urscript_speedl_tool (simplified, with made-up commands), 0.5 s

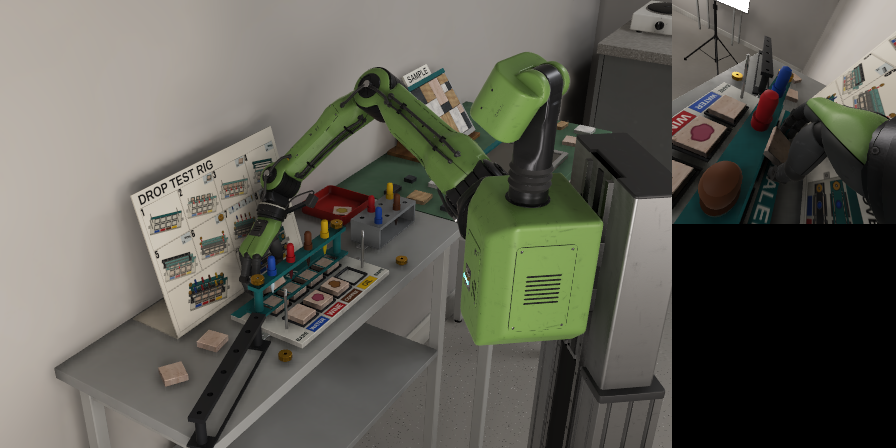R -146 952 1512, 12 98 -15, -60 -5 -80, 57, tips 15 11 125, 24 83 126, 6 83 125, -10 40 66. Base. Camera 972, 0 47 88, 100 0 0

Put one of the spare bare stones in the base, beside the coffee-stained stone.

speedl(in_tool([0.000, 0.000, 0.000, 0.00, 0.00, 0.00]), a=5)
rq_move(139)
set_thumb([0.000, 0.013, 0.000])
set_index([0.000, -0.015, 0.000])
set_middle([0.000, -0.014, 0.000])
set_ring([0.000, 0.000, 0.000])
set_base([0.000, 0.000, 0.000])
